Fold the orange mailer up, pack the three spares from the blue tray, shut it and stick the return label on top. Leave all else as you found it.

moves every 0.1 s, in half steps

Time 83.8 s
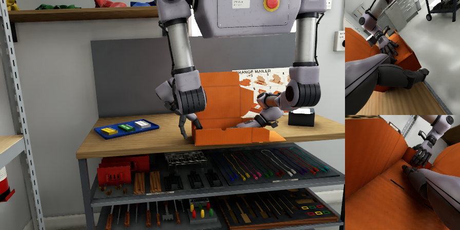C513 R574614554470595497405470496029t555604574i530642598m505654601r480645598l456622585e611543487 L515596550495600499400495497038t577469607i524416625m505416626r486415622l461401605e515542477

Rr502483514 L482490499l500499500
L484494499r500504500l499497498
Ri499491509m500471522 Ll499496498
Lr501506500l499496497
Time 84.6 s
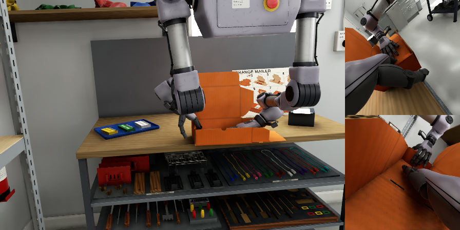C513 R573614554470595496405470496029t555604574i530642598m505654601r480644598l456622585e611543487 L515596550496600499400496496039t577469607i524415625m505414626r486414622l460395601e514542477

Ri499493507 L486510500500498503500
Rr502484515 L486514500500498506500r501511498
L487516499500498508500r501512499l501503502
Ri499493507r502483515 L484520499500498508500r501511500l501505503
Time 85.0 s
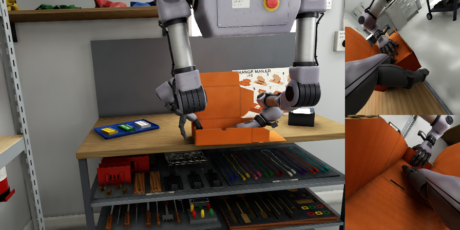C513 R574614554470595496405470496029t555604574i530642598m505654601r480645598l456622585e611542487 L515597550494600500400494496038t577469607i524416625m505416625r486416621l460397603e515542477

Rr502484515 L483522498499498510500r501510501l501505503
Ri499493507 L482522496r501508502l501505503
L482522496r501507502l501504502
Ri499493507 L480520495496496507500r501506501l500502501
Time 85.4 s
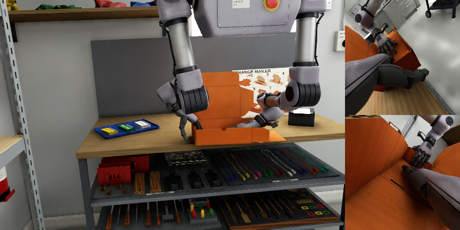C513 R574614554470595497405470496029t555604574i530643597m505654601r480645597l456622585e611543487 L515599551492600502400492497037t577469607i524417625m505417625r486417623l461400604e517541477

Ri499494507r502484515 L480518495r500505500
Rr502484514 Lr500504498
Lr500501498
Rr502484514 Lr500499498l500501501
